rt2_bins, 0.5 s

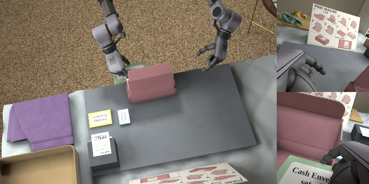R 405 -243 802, 4 40 -91, 99 -15 -3, 55, tips 14 0 125, 25 96 126, 5 44 63, -12 43 56, -28 40 51. L 478 85 843, -2 -76 -64, -100 -3 7, 50, tips 15 -2 124, 24 -91 126, 5 -43 75, -11 -40 66, -27 -38 60. Base. Camera 1310 -291 2216, -49 4 -87, 24 97 -9

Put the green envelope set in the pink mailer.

0 140 175 127 128 128 128 150 128 128 128 128 128 128 128 128 128 128 128 128 128 128 128 128 128 128 128 128 128 122 128 128 128 128 128 128 128 128 128 128 128 128 128 128 128 128 128 128
